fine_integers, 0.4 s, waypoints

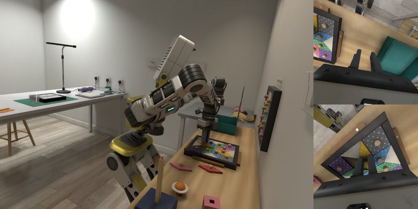R 307 36 839, 0 0 -100, 35 94 0, 13. L 293 250 922, 0 0 -100, -16 99 0, 28. Base. Camera 486 -866 1214, -46 86 -23, 87 49 9
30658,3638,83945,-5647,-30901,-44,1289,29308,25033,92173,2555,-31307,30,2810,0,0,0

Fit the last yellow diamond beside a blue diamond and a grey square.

30628,3659,83434,-5639,-30905,-52,0,29327,25020,92158,2554,-31309,31,2810,-5,-1,0
